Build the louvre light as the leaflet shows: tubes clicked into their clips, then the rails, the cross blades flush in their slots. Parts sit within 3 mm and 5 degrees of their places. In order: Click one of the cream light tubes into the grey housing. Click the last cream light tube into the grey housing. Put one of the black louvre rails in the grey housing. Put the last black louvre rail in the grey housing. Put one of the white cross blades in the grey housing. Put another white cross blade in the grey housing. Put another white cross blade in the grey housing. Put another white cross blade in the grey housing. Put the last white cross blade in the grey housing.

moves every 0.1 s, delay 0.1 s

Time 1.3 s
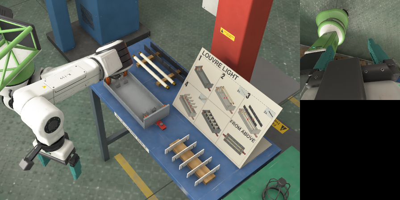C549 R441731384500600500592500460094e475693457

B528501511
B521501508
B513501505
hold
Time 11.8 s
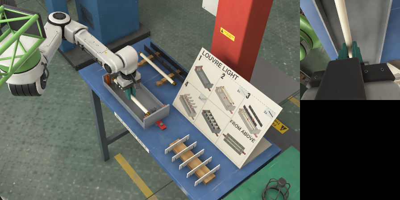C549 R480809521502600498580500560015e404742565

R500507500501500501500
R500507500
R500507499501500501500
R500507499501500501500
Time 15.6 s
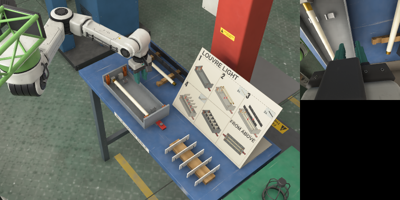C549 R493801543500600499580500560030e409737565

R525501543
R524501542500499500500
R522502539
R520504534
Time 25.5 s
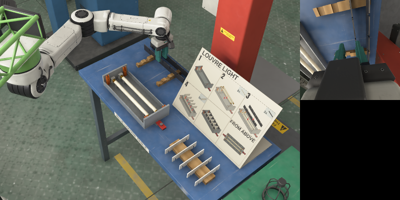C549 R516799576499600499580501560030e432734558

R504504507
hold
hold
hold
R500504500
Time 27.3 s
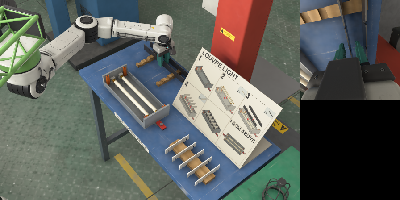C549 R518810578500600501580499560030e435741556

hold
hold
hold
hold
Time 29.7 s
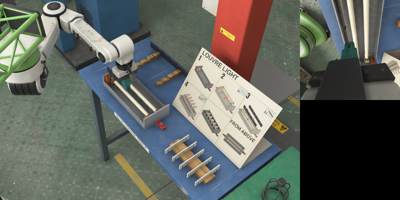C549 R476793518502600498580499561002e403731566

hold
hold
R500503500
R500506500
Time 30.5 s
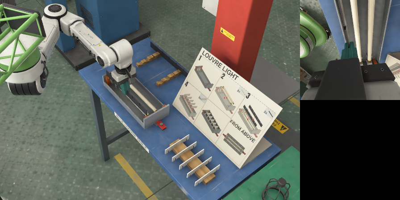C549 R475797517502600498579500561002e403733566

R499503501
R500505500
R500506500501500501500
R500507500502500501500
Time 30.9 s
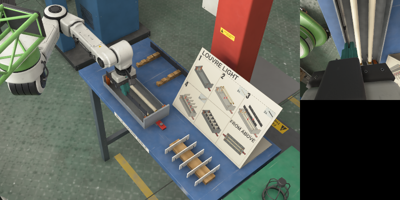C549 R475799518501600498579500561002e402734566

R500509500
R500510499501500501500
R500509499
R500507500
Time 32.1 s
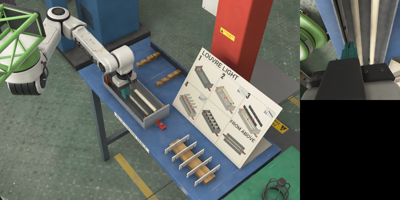C549 R475804517500600500580500561002e405737566

R500502500
R501499500
R500489500
R501480501
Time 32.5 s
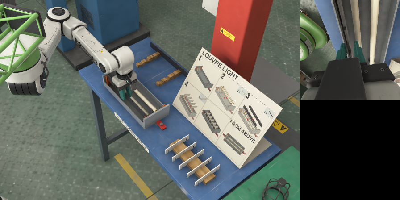C549 R475804517500600500580500561022e405737566

R507474509
R515475520
R523483532
R529493539
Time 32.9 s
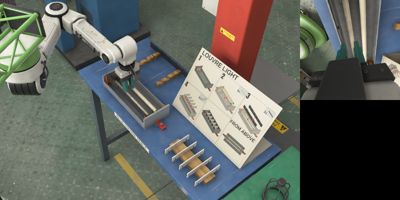C549 R480794523500600500580500561022e405730566

R531499542
R531500543
R532500543
R532500543
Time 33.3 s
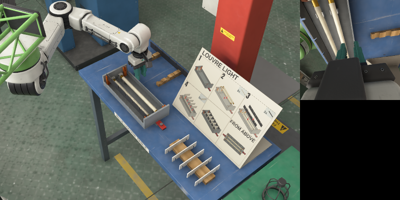C549 R493793541500600500580501561022e410729565

R532500543
R531500543
R531501543
R532501543
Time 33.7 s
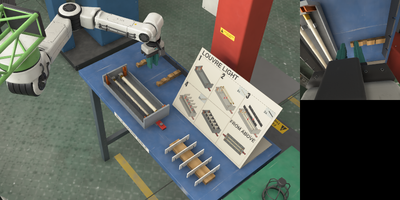C549 R507793559499600499580501561022e419730563

R532503543
R532505542
R529510539
R525513533
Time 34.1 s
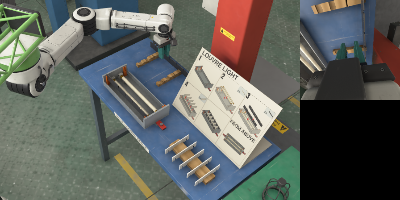C549 R520795576500600499580501561022e435731557

R516515522
R508514511
R503509504
R501503501
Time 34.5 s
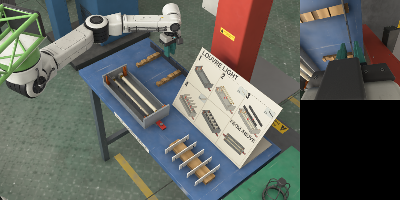C549 R526800584500600500580500561022e447735549

R500500500
hold
hold
R500504500
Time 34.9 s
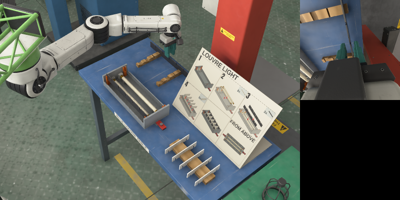C549 R526801584500600500580500560022e448736549

R500509500
R500516500
R500519500
R500517500
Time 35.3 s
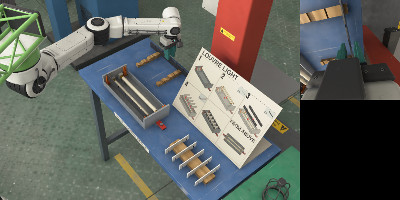C549 R526806584500600500580500561022e448738548

R500512500
R500506500
hold
hold
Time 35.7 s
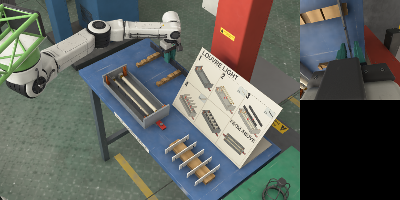C549 R526810584500600500580500561022e449741548

R499499500500500500478
hold
hold
hold
hold
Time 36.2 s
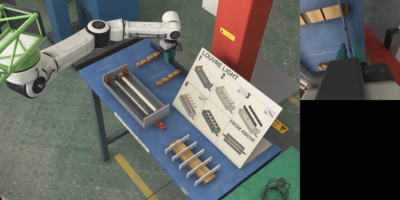C549 R526810584500600500580500561019e448741548

R500500500
hold
hold
R500499500
R500493500
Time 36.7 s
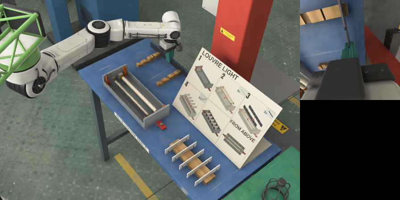C549 R526810584500600500580500561002e449741548

R499484499
R497470495
R493461489
R484463478e467481520
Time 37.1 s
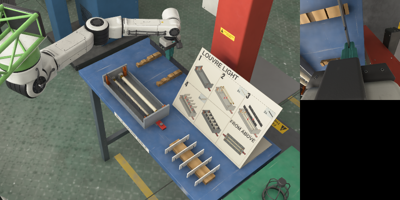C549 R525804584500600500580500561002e446737550

R475473468499500500500e458488523
R469484460
R468492456498500500500
R468499453498500500500
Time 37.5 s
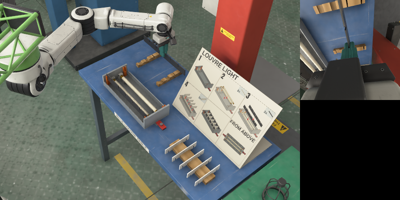C549 R516791572501600501580499561002e431731559

R470500452
R472500450498500500500
R475500449
R478501450
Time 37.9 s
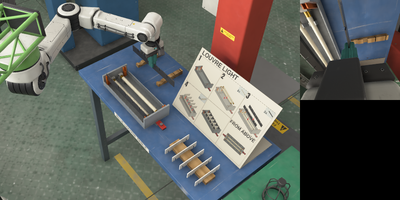C549 R503791552501600499580499560002e417730563

R482503453499500500500
R487506466
R493508479
R497506491
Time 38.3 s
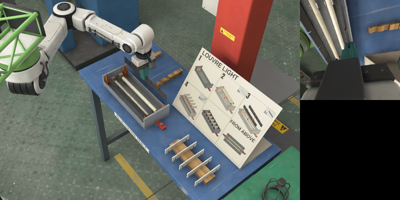C549 R495792534502600499580500561002e413730564

R499502496
hold
hold
R500501500
R501503500
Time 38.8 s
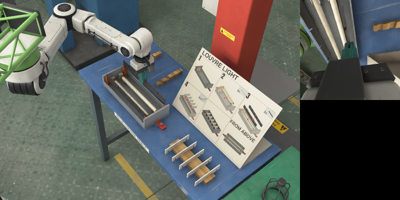C549 R494794532501600498580500561002e414731564

R501504500500500499500
R500505500
R499504501
R499503501
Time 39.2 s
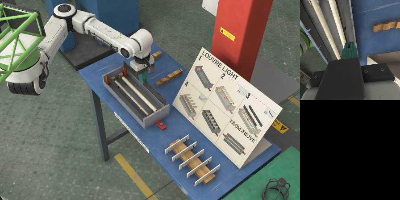C549 R494796532502600498580500561002e413732564

R499504501
R499505500
R500506500
R500507500501500501500
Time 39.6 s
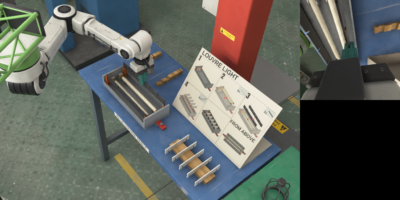C549 R494798532502600498580500560002e413733564

R501508499
R501509499502500501500
R500509500
R500507500
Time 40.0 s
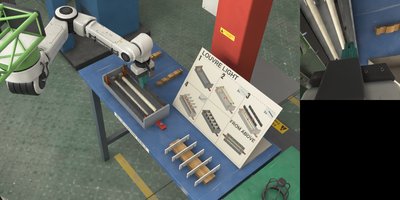C549 R494801532501600500580500560002e414735564

R500505500
R500504500
hold
hold
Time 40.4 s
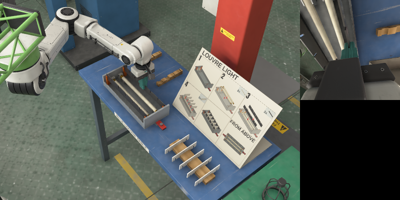C549 R494804532501600500580499560002e415736564

R500501500500500500520
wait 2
R500500500
hold
R500497499
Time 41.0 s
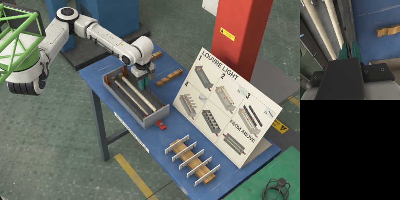C549 R495804532500600500580499560018e415736564

R500489499
R500480498500501500500
R505476489500504500500
R511478479500509500500
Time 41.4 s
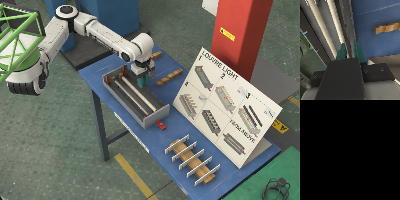C549 R495798531501600500580499560022e415733564

R514487472500514500500
R514494472500517500500
R514499471499519500500
R515499471500519500500
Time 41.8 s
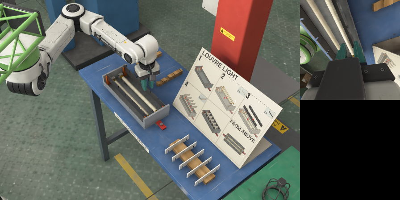C549 R500793520501600500591499541022e423730561

R515500471500519500500
R514500472500519500500
R514500472500519500500
R514500471500519500500
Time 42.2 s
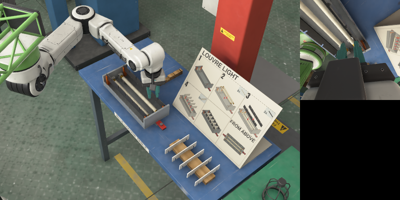C549 R506794508500600500599500514022e434730557

R514499471500518500500e524504487
R514500472500518500500
R514500472500519500500
R514499472500519500500
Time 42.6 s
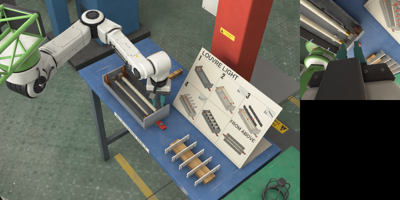C549 R512794496500600500599500487022e444731551

R514499472500519500500
R515500472500519500500
R515500471500519500500
R514501471500518500500
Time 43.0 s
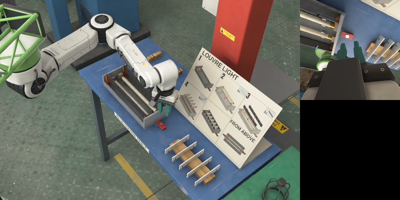C549 R518793484500600500592500460022e454730544

R514501472500518500500
R514502472499519500500
R514503472499519500500
R514505472500518500500
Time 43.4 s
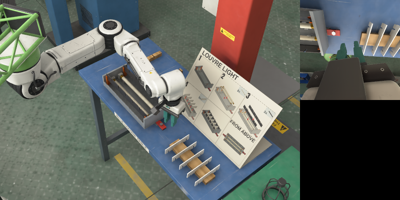C549 R524794472499600500577500437022e463731535

R514510472500517499500
R514514472500514499500
R509515480500508500500
R504514490500503500500
